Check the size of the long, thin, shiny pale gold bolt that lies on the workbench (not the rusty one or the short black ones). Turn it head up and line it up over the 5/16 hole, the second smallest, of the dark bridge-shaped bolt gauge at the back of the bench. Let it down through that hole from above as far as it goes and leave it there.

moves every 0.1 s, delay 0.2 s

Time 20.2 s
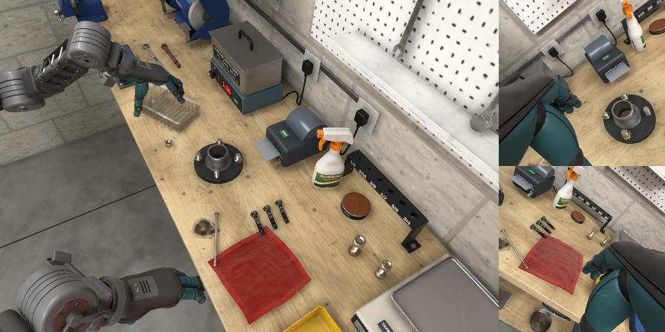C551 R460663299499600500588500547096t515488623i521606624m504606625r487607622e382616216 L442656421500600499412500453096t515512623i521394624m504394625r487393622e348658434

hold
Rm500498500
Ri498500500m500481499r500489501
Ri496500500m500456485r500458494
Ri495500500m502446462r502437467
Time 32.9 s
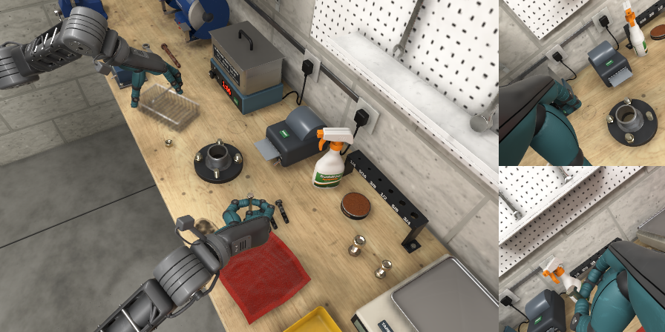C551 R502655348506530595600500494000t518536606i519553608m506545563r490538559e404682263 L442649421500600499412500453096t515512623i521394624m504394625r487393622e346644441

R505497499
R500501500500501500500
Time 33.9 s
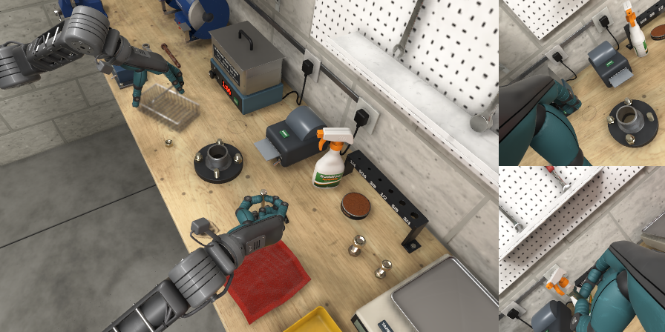C551 R508654349506526596600500493000t518536606i519553608m506545563r490538559e408681267 L445649422500600499412500453096t515512623i521394624m504394625r487393622e350644443

B556500500
B564500500
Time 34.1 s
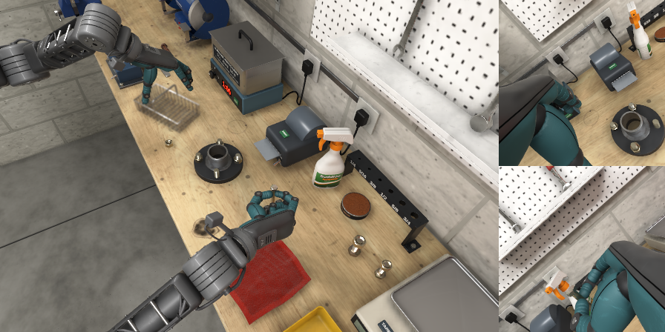C551 R516653354506526596600500493000t518536606i519553608m506545563r490538559e416681271 L453649427500600499412500453096t515512623i521394624m504394625r487393622e357644447

B569500500
B572500500
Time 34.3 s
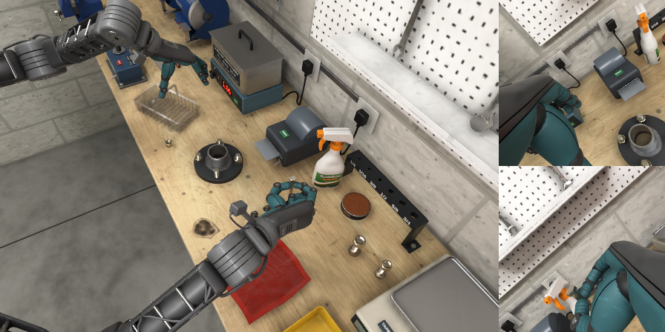C551 R527653360506526596600500493000t518536606i519553608m506545563r490538559e427681277 L464649432500600499412500453096t515512623i521394624m504394625r487393622e368644453

B572500500
B570501500
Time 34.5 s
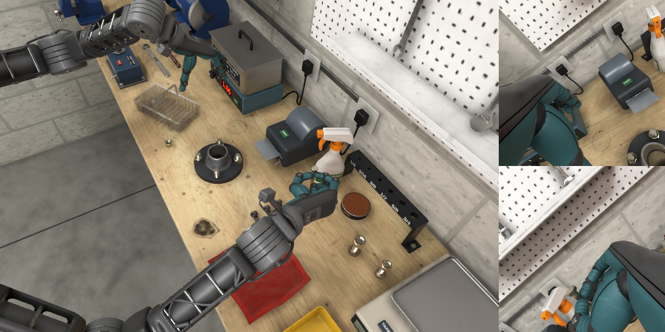C551 R540653367506526596600500493000t518536606i519553608m506545563r490538559e440681284 L477648439500600499412500453096t515512623i521394624m504394625r487393622e381644460

B566501500
B559500500
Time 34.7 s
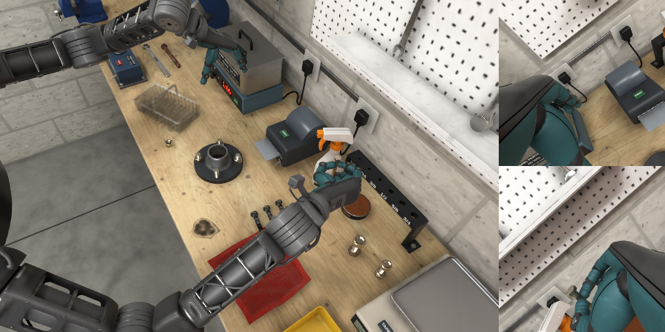C551 R553653373506526596600500493000t518536606i519553608m506545563r490538559e452681291 L489648446500600499412500453096t515512623i521394624m504394625r487393622e393644467

B551499500
L499501498 B541500499
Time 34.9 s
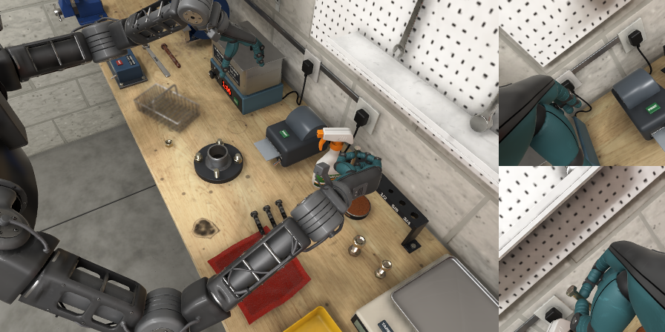C551 R566653381506526596600500493000t518536606i519553608m506545563r490538559e463681296 L503648454501600499412500453096t515512623i521394624m504394625r487393622e404644473

B531500500
B518500500
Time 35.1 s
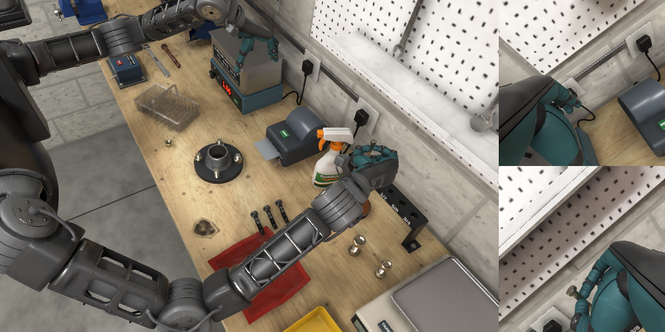C551 R572653383506526596600500493000t518536606i519553608m506545563r490538559e471681301 L508648456501600499412500453096t515512623i521394624m504394625r487393622e412644477

hold
hold
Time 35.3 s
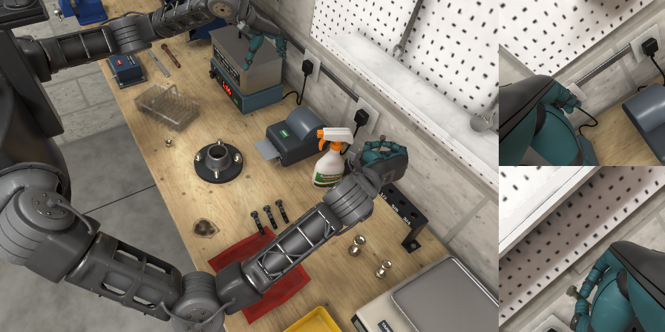C551 R576653386506526596600500493000t518536606i519553608m506545563r490538559e475681303 L512648459500600499412500453096t515512623i521394624m504394625r487393622e416644479

hold
hold
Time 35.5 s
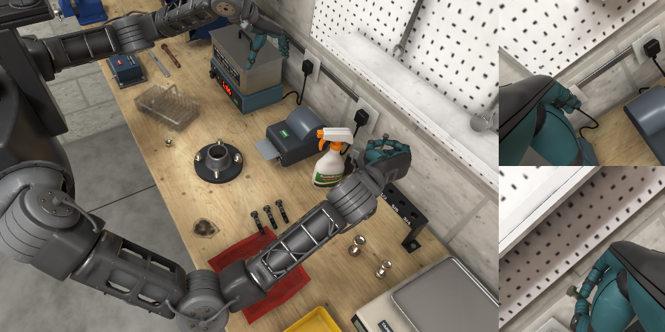C551 R575653385506526596600500493000t518536606i519553608m506545563r490538559e475681303 L512648458500600499412500453096t515512623i521394624m504394625r487393622e416644479

hold
hold
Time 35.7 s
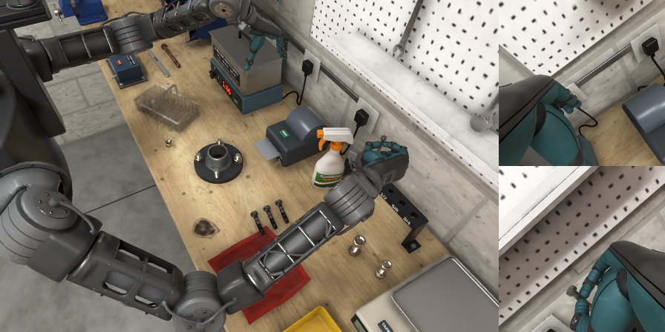C551 R575653385506526596600500493000t518536606i519553608m506545563r490538559e475681303 L512649458500600499412500453096t515512623i521394624m504394625r487393622e416644479

hold
R503500507
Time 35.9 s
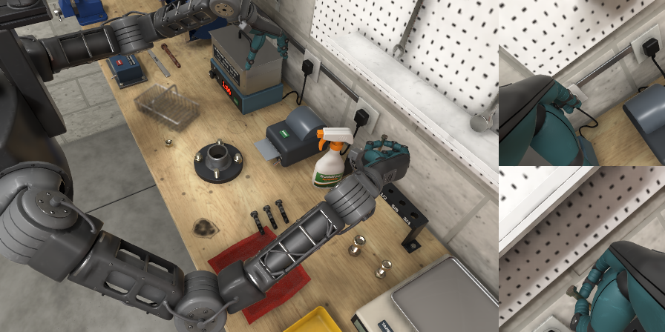C551 R575653385506526596600500493000t518536606i519553608m506545563r490538559e475681303 L512648458500600499412500453096t515512623i521394624m504394625r487393622e416644479

R508500515501500500500
R512501524
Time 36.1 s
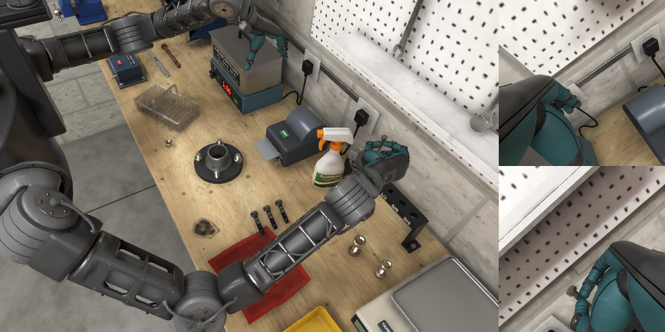C551 R576653386506526596600500493000t518536606i519553608m506545563r490538559e475681303 L512649458500600499412500453096t515512623i521394624m504394625r487393622e416644479

R513503527502500500500
R512506526
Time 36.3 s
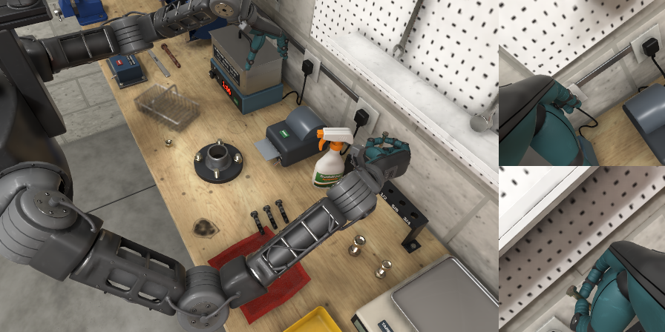C551 R578653390506525597600500494000t518536606i519553608m506545563r490538559e477680307 L512648458500600499412500453096t515512623i521394624m504394625r487393622e416644479

R510509522
R507510515501501501500
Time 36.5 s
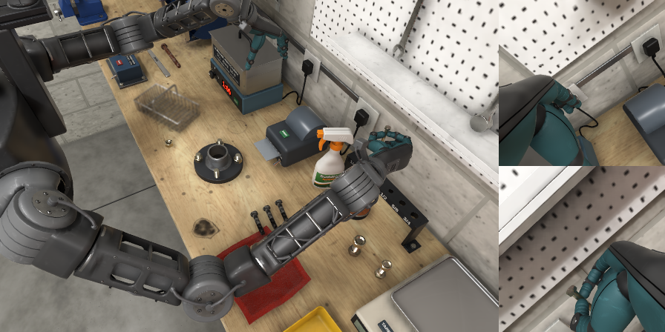C551 R580654396506524597600500494000t518536606i519553608m506545563r490538559e478679312 L512648458500600499412500453096t515512623i521394624m504394625r487393622e416644479

R504509508
hold
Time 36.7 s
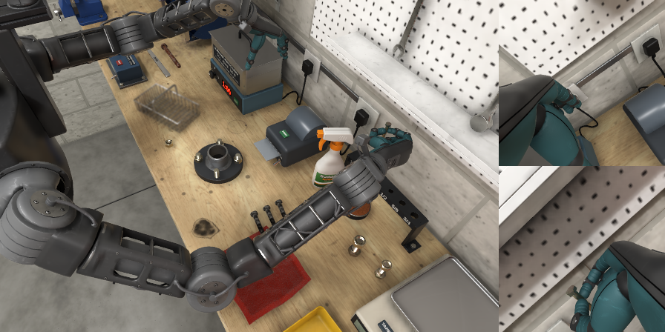C551 R582656399506524597600501493000t518536606i519553608m506545563r490538559e479678316 L512648458500600499412500453096t515512623i521394624m504394625r487393622e416644479

R501503500
hold
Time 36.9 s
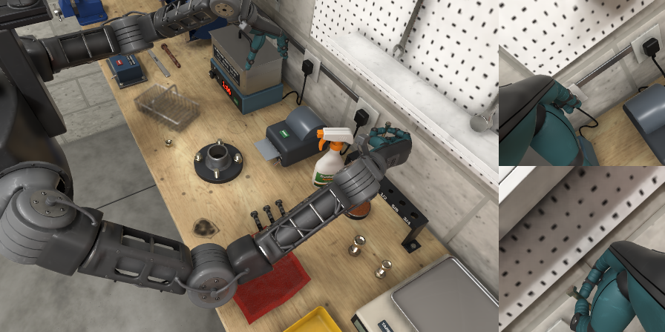C551 R582657400507523597600501493000t518536606i519553608m506545563r490538559e479679316 L512648458500600499412500453096t515512623i521394624m504394625r487393622e416644479

hold
hold
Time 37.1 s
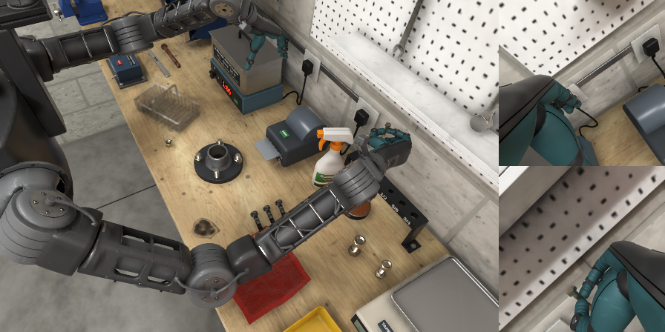C551 R583658400507523597600501493000t518536606i519553608m506545563r490538559e479679316 L512648458500600499412500453096t515512623i521394624m504394625r487393622e416644479

R500500500
R500502500501500499500
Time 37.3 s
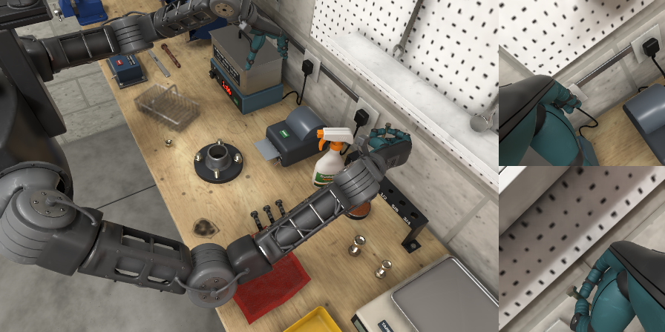C551 R583658400507523597600501493000t518536606i519553608m506545563r490538559e479679316 L512648458500600499412500453096t515512623i521394624m504394625r487393622e416644479

R500505500
R499506500
R500505500501500500500
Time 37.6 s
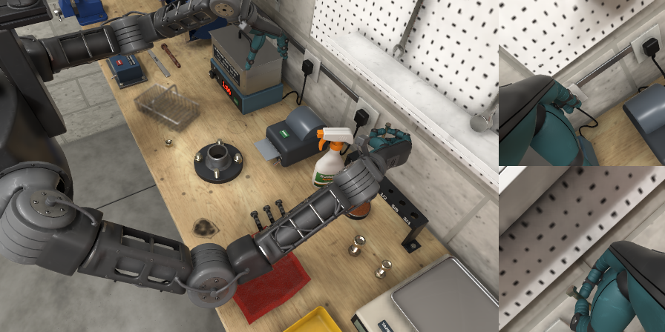C551 R583658400507522597600501493000t518536606i519553608m506545563r490538559e478679316 L512648458500600499412500453096t515512623i521394624m504394625r487393622e416644479

R500504500
R500505500
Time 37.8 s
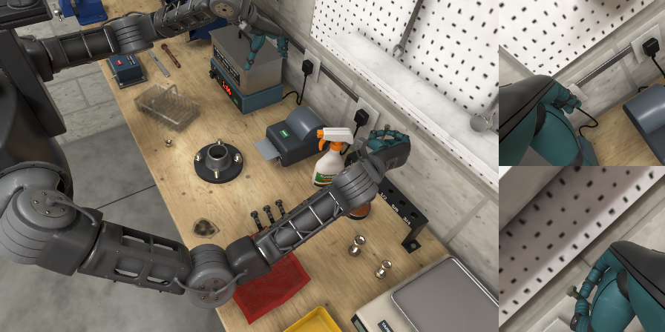C551 R582659400507522597600501493000t518536606i519553608m506545563r490538559e478680316 L512648458500600499412500453096t515512623i521394624m504394625r487393622e416644479

R500505500
R500506500
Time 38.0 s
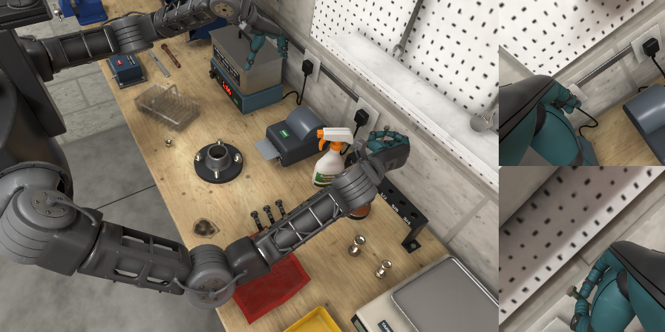C551 R583660400507522597600501493000t518536606i519553608m506545563r490538559e478680316 L512648458500600499412500453096t515512623i521394624m504394625r487393622e416644479

R500506500
R500506500
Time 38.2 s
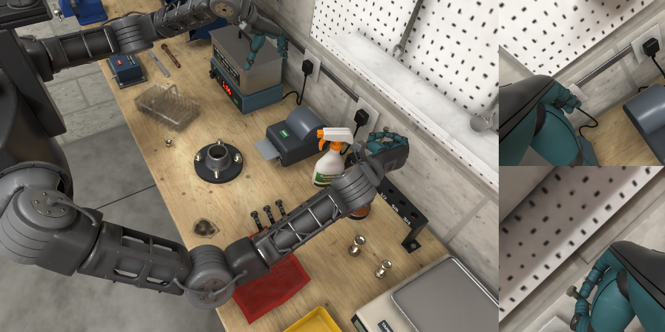C551 R583661400507522597600501493000t518536606i519553608m506545563r490538559e478681316 L512648458500600499412500453096t515512623i521394624m504394625r487393622e416644479

R500505500
R500505500
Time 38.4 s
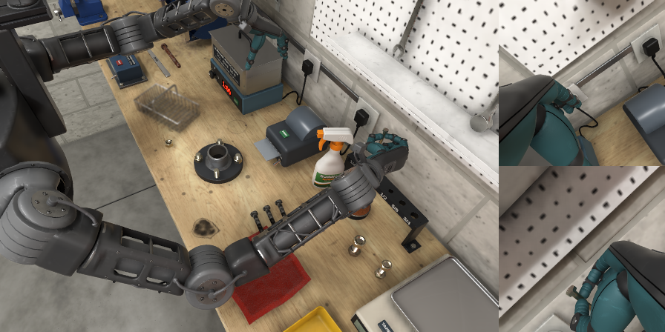C551 R583663400507522597600501493000t518536606i519553608m506545563r490538559e477681317 L512648458500600499412500453096t515512623i521394624m504394625r487393622e416644479

R500505500
R500505500
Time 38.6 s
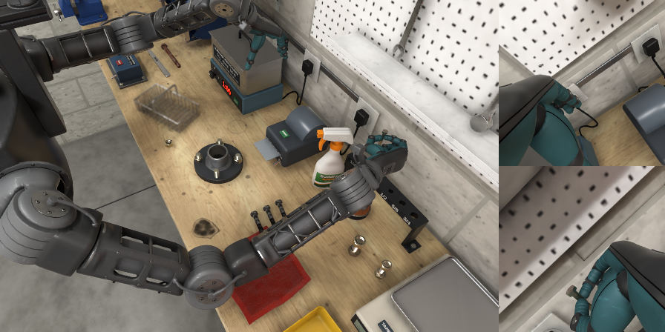C551 R583664400507521597600501493000t518536606i519553608m506545563r490538559e477681317 L512648458500600499412500453096t515512623i521394624m504394625r487393622e416644479

hold
hold
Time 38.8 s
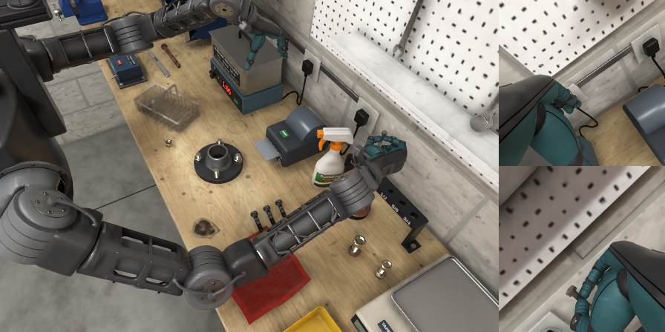C551 R583665400507521597600501493000t518536606i519553608m506545563r490538559e477682317 L512648458500600499412500453096t515512623i521394624m504394625r487393622e416644479

hold
R500503500
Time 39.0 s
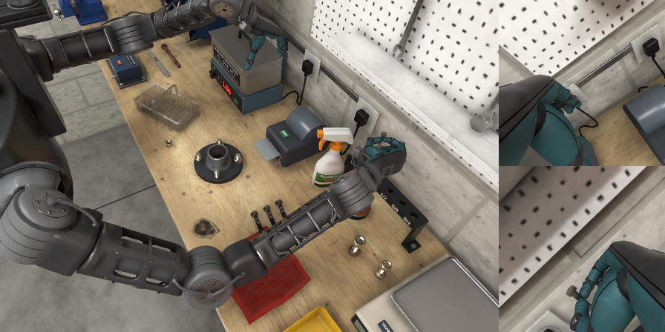C551 R582665400507521597600501493000t518536606i519553608m506545563r490538559e477682317 L512648458500600499412500453096t515512623i521394624m504394625r487393622e416644479

R500507500
R500513500498500500500
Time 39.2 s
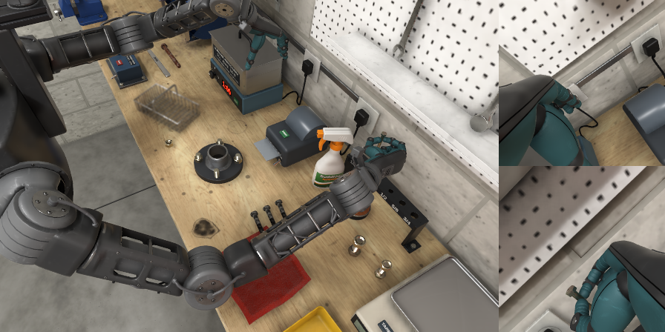C551 R583665400507521597600501493000t518536606i519553608m506545563r490538559e477682317 L512648458500600499412500453096t515512623i521394624m504394625r487393622e416644479

R500515499496500500500
R500519499494499501500
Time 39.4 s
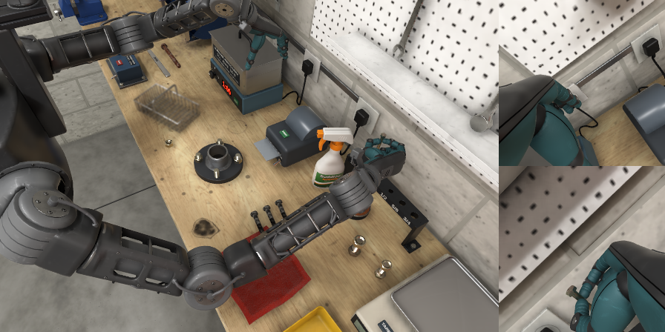C551 R583668400507522597600501493000t518536606i519553608m506545563r490538559e476682317 L512648458500600499412500453096t515512623i521394624m504394625r487393622e416644479

R500521499493499501500
R500522500492500501500
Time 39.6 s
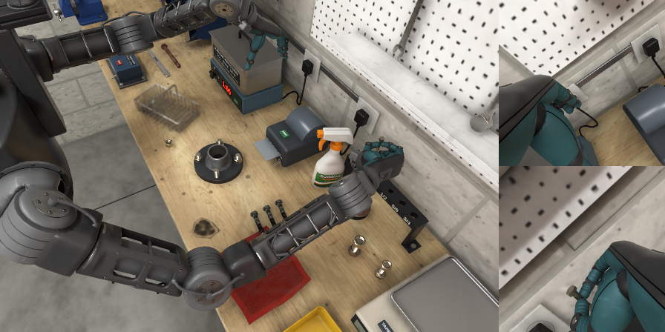C551 R583671400506526596600501493000t518536606i519553608m506545563r490538559e476683316 L512648458500600499412500453096t515512623i521394624m504394625r487393622e416644479

R500522500492500500500
R500520500493500500500
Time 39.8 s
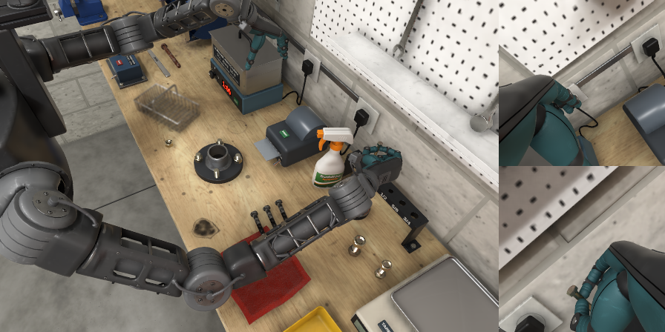C551 R583676400506531595600501494000t518536606i519553608m506545563r490538559e476683316 L512648458500600499412500453096t515512623i521394624m504394625r487393622e416644479

R500517500494500500500
R500512500495500500500
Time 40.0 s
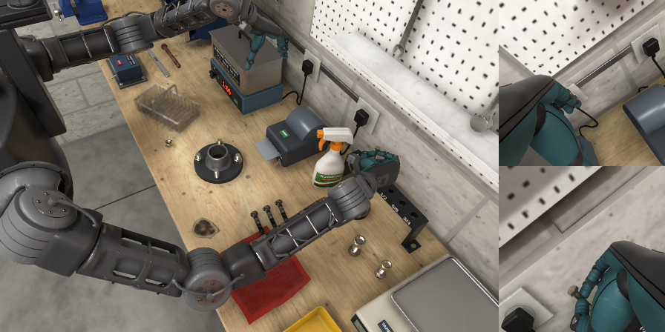C551 R583680400506536593600501494000t518536606i519553608m506545563r490538559e476683316 L512648458500600499412500453096t515512623i521394624m504394625r487393622e416644479

R500509500
R500505500
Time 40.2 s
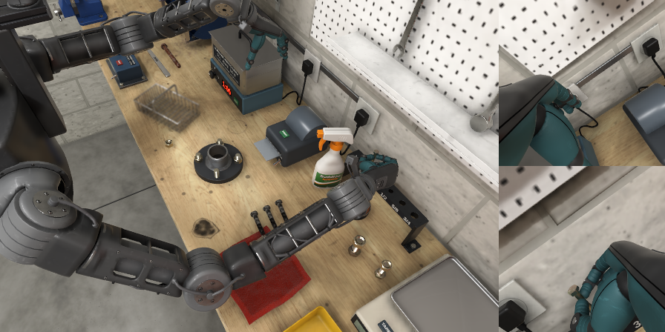C551 R583683400506539592600500493000t518536606i519553608m506545563r490538559e476683316 L512648458500600499412500453096t515512623i521394624m504394625r487393622e416644479

hold
hold
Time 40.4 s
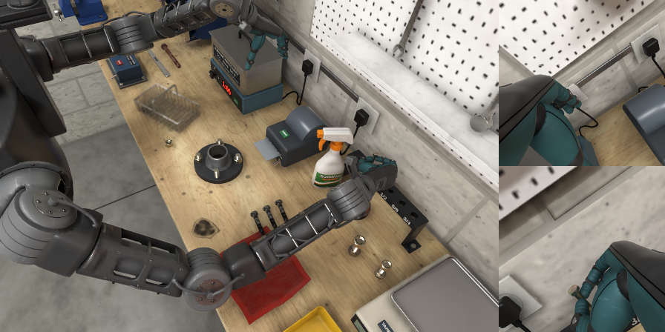C551 R583685400506540592600500494000t518536606i519553608m506545563r490538559e476683316 L512648458500600499412500453096t515512623i521394624m504394625r487393622e416644479

hold
R500501500
R500503500
R500505500
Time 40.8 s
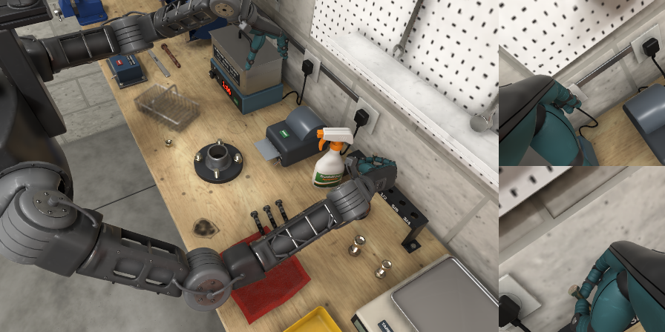C551 R583685400506540592600500493000t518536606i519553608m506545563r490538559e476683316 L512648458500600499412500453096t515512623i521394624m504394625r487393622e416644479

R500506500
R500507500
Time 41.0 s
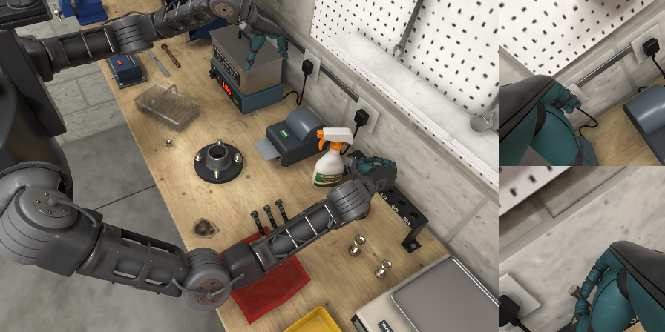C551 R583685400506540592600500494000t518536606i519553608m506545563r490538559e476683316 L512648458500600499412500453096t515512623i521394624m504394625r487393622e416644479

R499500500
hold
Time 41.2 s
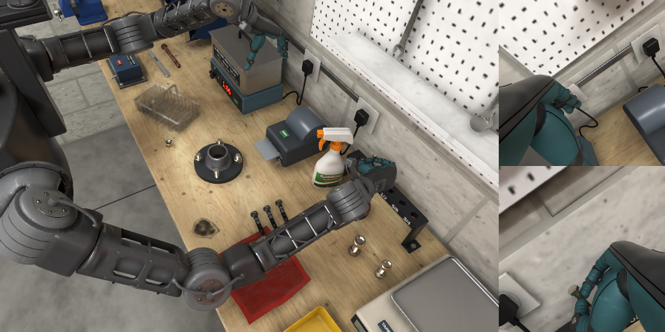C551 R583686400506539592600500493000t518536606i519553608m506545563r490538559e476683317 L512648458500600499412500453096t515512623i521394624m504394625r487393622e416644479

R499499500
hold
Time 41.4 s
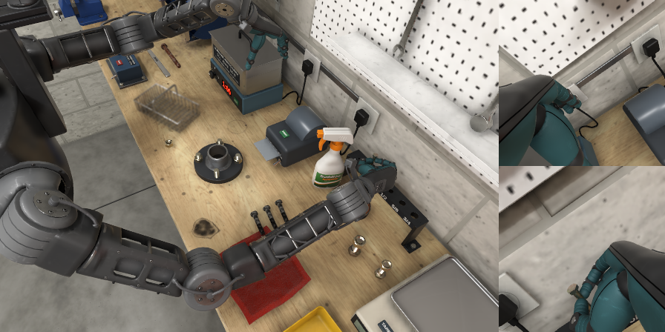C551 R583686400506540592600500493000t518536606i519553608m506545563r490538559e476683316 L512648458500600499412500453096t515512623i521394624m504394625r487393622e416644479

hold
hold
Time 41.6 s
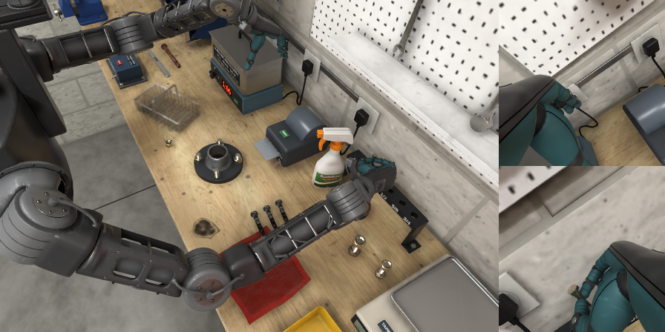C551 R583686400506540592600500493000t518536606i519553608m506545563r490538559e476683316 L512649458500600499412500453096t515512623i521394624m504394625r487393622e416644479

Rt501505498i501495497
Rt500502499i500498499
R499500499t500499500i500501500
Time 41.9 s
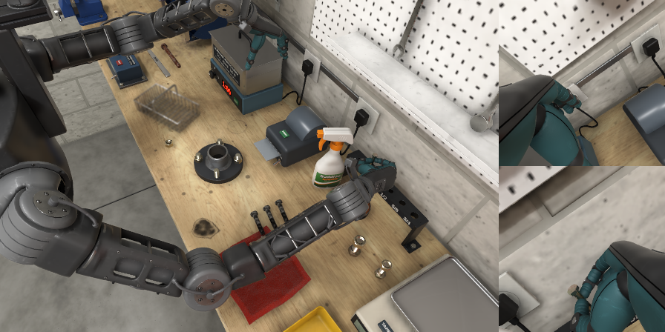C551 R583686400506540592600500494000t518536606i519553608m506545563r490538559e476683316 L512648458500600499412500453096t515512623i521394624m504394625r487393622e416644479

Rt500496500i500503500
Rt500494500i499506499m500500501
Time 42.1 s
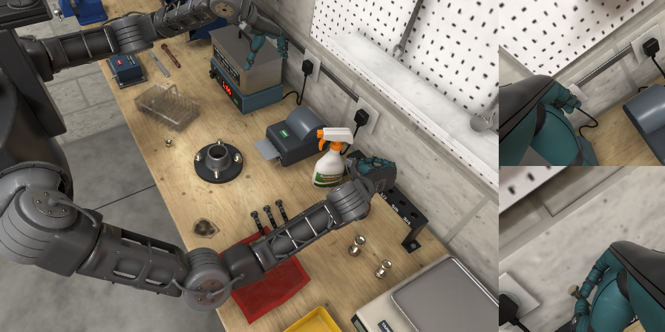C551 R583685399506540592600500493000t518535606i519554608m506545563r490538559e476683316 L512648458500600499412500453096t515512623i521394624m504394625r487393622e416644479

Rt499484501i498521499m500499505r500501504
Rt497483505i497525502m500498507
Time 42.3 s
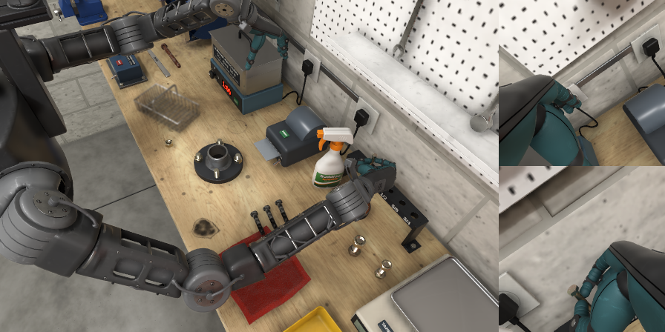C551 R582686399506540592600500494004t518532606i519557608m506545563r490538559e475683316 L512648458500600499412500453096t515512623i521394624m504394625r487393622e416644479

Rt498489503i497517503m500499507r500502505
Rt499493502m500500506r500502504
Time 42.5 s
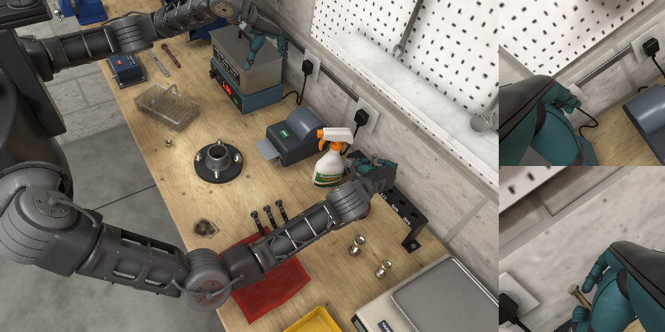C551 R582686399506540592600500494023t517520608i517574608m506543567r490538562e475683316 L512648458500600499412500453096t515512623i521394624m504394625r487393622e416644479

Rr500501503
Rm500500503
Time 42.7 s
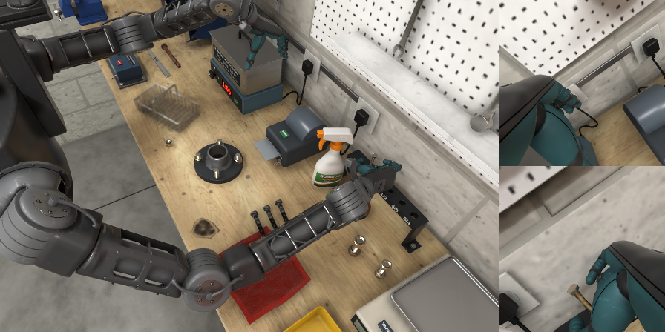C551 R582686399506540592600500494031t515515609i515580610m506543571r490540564e475683316 L512648458500600499412500453096t515512623i521394624m504394625r487393622e416644479

R500500499
R500499497
